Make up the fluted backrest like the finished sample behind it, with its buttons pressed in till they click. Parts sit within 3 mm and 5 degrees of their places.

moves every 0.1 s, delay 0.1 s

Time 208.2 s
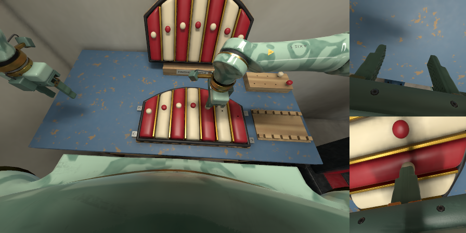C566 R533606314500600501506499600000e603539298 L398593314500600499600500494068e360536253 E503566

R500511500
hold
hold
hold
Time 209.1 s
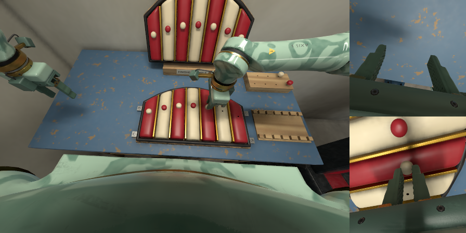C566 R533606314500600500506500600015e603538298 L398593314500600498600500494068e360536253 E503566

R549483515
R556493518
R559498519
R559499519
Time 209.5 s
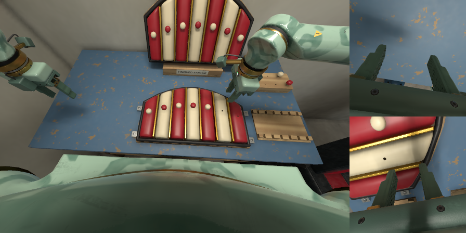C566 R555599321500600500506500600036e616533286 L398592314500600499600499494068e360536253 E503566

R559499519
R559500519
R558500519
R558500518
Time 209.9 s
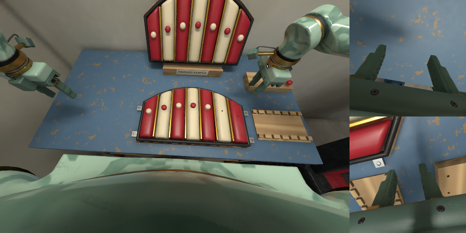C566 R580599329499600500506500600036e625532274 L398592314500600499600499494068e360536253 E503566

R559500519
R560500519e503495494
R559500519e501495497
R558500519e498499504
